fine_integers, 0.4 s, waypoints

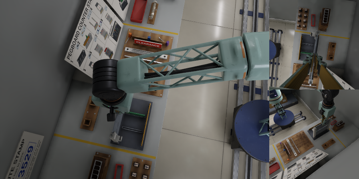R 1065 263 248, -1 0 -100, 100 0 -1, 3. Camera 958 441 1096, 7 -31 -95, -98 -22 0
106468,26298,24778,-22164,-22200,47,278

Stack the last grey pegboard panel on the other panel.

106488,26301,23361,-22164,-22200,47,1777
